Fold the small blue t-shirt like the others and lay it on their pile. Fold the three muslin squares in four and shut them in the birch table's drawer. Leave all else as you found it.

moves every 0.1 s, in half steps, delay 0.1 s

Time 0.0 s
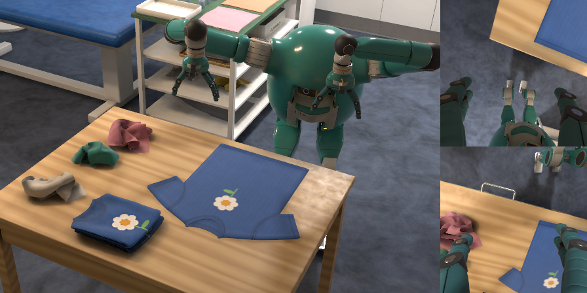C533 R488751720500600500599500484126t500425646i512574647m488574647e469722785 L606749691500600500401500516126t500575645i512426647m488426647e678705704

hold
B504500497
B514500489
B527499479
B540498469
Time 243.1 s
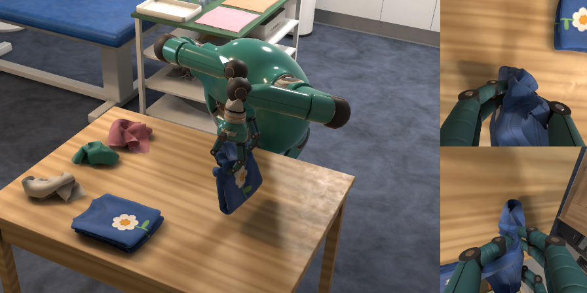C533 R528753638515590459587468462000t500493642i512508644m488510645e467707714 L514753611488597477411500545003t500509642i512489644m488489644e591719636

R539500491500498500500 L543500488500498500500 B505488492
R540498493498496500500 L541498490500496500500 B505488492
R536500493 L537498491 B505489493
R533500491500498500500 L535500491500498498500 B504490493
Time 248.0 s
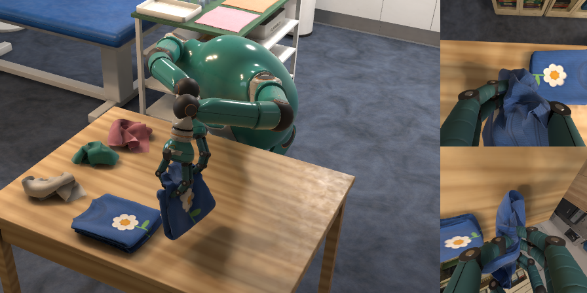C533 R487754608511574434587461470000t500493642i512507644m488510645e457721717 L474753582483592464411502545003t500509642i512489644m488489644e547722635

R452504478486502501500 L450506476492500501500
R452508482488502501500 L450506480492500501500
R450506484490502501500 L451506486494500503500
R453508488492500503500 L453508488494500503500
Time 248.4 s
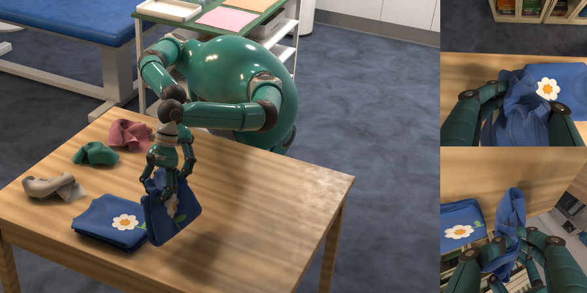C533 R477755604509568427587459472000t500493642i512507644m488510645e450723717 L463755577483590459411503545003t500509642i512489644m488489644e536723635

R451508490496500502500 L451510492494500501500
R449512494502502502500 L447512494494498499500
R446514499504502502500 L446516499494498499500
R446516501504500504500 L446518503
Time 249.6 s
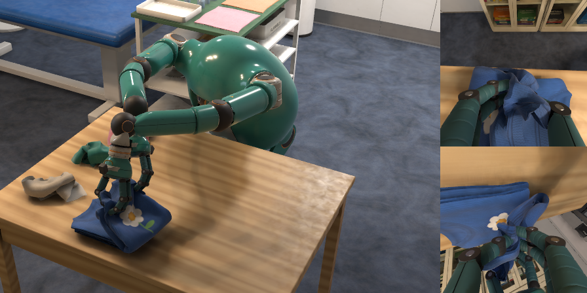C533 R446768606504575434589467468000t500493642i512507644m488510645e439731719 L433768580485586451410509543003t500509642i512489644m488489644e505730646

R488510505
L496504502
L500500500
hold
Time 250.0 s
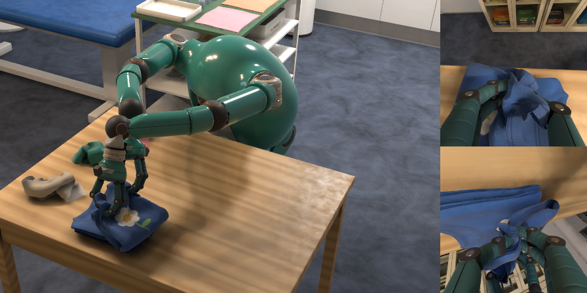C533 R444770607503576435589468466000t500493642i512507644m488510645e438731719 L431770581486585450410510543003t500509642i512489644m488489644e503731647

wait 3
R496500504502498500500 L496502504
R493504509504498502500 L495504508502498500500
R489508513506498501500 L491508513
R487512517506498501500 L489510513502496500500
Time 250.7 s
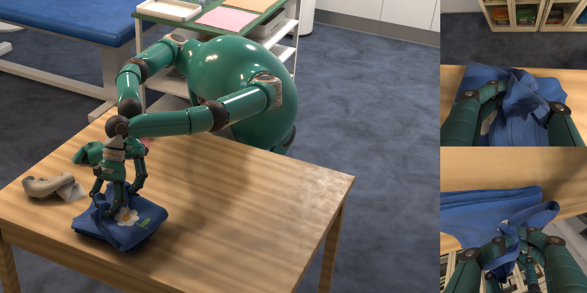C533 R443770608503577437589469467000t500493642i512507644m488510645e437731719 L430770582486586450410510542003t500509642i512489644m488489644e502731647

R485512515508498501500 L489514513502496500500
R485514513508498501500 L489516511504496502500
R487516511508498501500 L489516509502498500500
R487516509506498501500 L487516507
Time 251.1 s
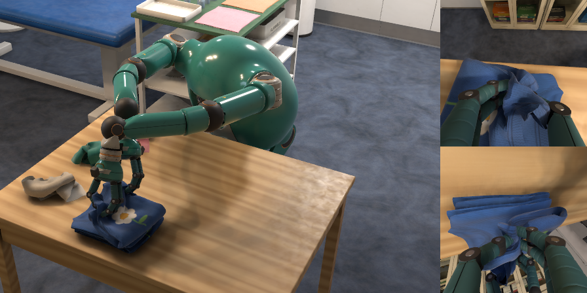C533 R440773611503580441590472467000t500493642i512507644m488509645e436731720 L428773584487587452409509540003t500509642i512489644m488489644e500732649

R487518507506500501500 L485518507498500496500
R486518505506502501500 L487520507
R490518503504500502500 L488518505498498496500
R494514501504500502500 L494514501
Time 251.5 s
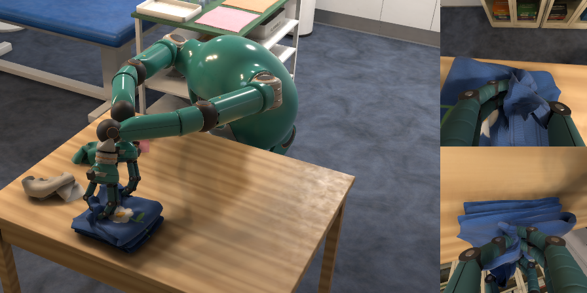C533 R437777613503583445590474466000t500493642i512507644m488509645e436734719 L425777586489586451409511539003t500509642i512489644m488489644e494735653

R496508500 L494508503
hold
hold
R498502500 L496506500
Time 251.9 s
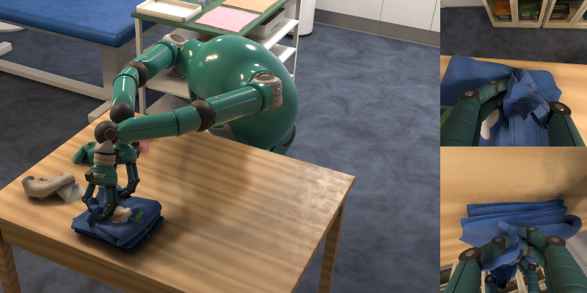C533 R436778613502584446590475465000t500493642i512507644m488509645e437734719 L424778586490586450408512539003t500509642i512489644m488489644e493735654

hold
hold
R498502500498500502500t500518490i500486493m500483492
Rt500514493i500489495m500487494 L496504500
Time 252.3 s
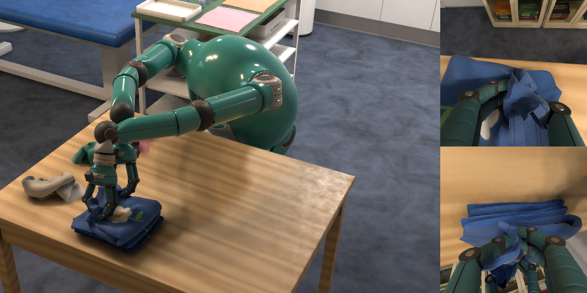C533 R436778613502584446591475465000t500493642i512508644m488509645e436734719 L424778586490586450409512538003t500509642i512489644m488489644e493735654

R496502502t500513494i500490496m500488495 L496502500500502502500t500481491i500515494m500515494
R498504500498502500500t500506498i500496499m500494498 Lt500483492i500514495m500514495
R498502500498502502500t500495501i500505501m500503500 Lt500485493i500512495m500512495
R496502502498500502500t500490503i500508502m500507501 L496504500t500493497i500506498m500506498
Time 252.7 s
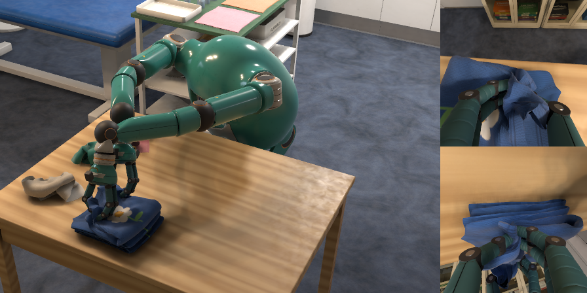C533 R436778613501583445591476465000t500492643i512508645m488510646e434734720 L424778586490586450409512539004t500509642i512489645m488489644e494735654

R496502502498500502500t500487503i500511502m500509501 L496504500t500506501i500496500m500496501
R496502500t500490502i500510501m500509501 L494502501t500510503i500492502m500493502
R498500500498502502500t500494500i500511500m500509500 L496502500500500502500t500513503i500489502m500490502
R496500502i500505500m500507500 L496502502t500511502i500492501m500490502
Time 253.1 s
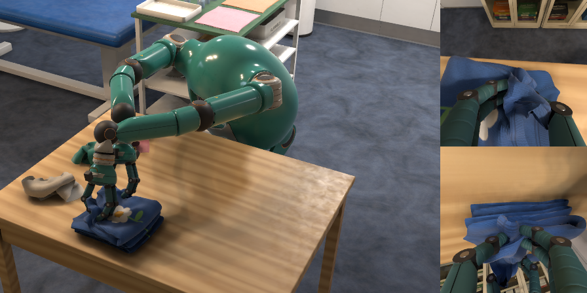C533 R435779614499583444591477465024t500479646i512519647m488520647e432733721 L423778587489586450409511539016t500517645i512484646m488484645e493735654

R496500502498500504500t500496500i500505500m500504500 L496504500498500502500i500494500m500489501
R494502501t500497500i500502500m500501500 L494504503t500503500m500491501
R496502500498500504500t500496500i500503500m500502500 L496502500500502502500t500503500i500496500m500490501
R494502503t500497500 L496502500m500492501
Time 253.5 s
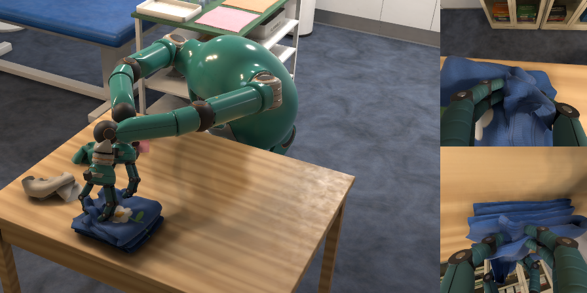C533 R434779614497582442591479465032t500475646i512525646m488525647e431732722 L422778587488586450409511539033t500525646i512476647m488474646e494735654

R494500503498502504500t500495500i500504500m500504500 L494502503500500502500t500504499i500495500m500491500
R494500503 L494502503498500502500
R496500502498502502500t500495500i500505500m500505500 L494500503498500504500t500505500i500495500m500493500
R496502502498502502500 L496500502
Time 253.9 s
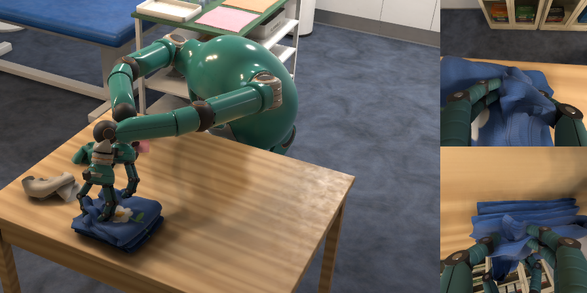C533 R433779615494581442591481464041t500470646i512529647m488529647e429732723 L421778588487585449409510540044t500529645i512471647m488466646e494735653

R494500503498500504500t500496500i500505500m500505500 L496500502500502502500t500505500i500495500m500494500
R494500503498500504500t500497500 L494502503498502504500
R494500503498502504500t500495500i500505500m500505500 Lt500505500i500495500m500494500
L496500500
